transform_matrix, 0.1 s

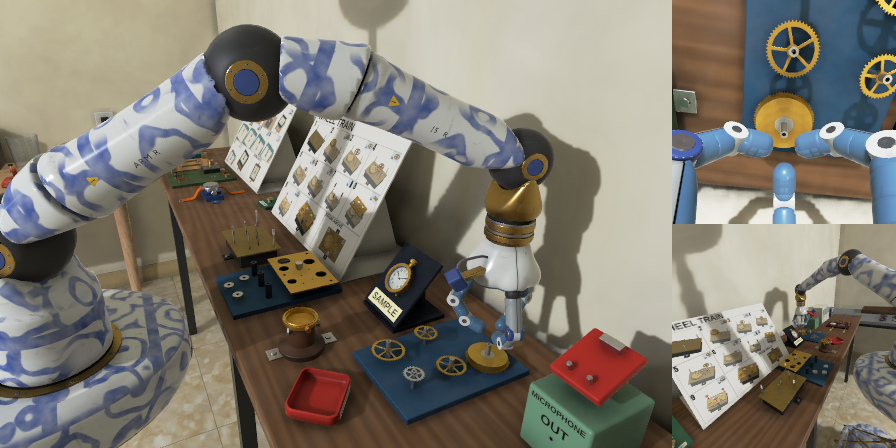R 611 -217 913, 0 0 -100, 38 93 0, 20, tips 0 -18 133, 15 9 133, -15 9 133. Base. Camera 189 -604 1303, 39 84 -38, 90 -43 -1
matrix: -0.926 0.378 -0.005 0.611 0.378 0.926 0.002 -0.217 0.005 0.000 -1.000 0.913; gripper: 0.020; thumb: 0.000 -0.018 0.133; index: 0.015 0.009 0.133; middle: -0.015 0.009 0.133
base: 0.000 0.000 0.000

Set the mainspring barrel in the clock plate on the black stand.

matrix: -0.926 0.378 -0.005 0.608 0.378 0.926 0.002 -0.218 0.005 0.000 -1.000 0.899; index: 0.016 0.009 0.133; middle: -0.016 0.009 0.133
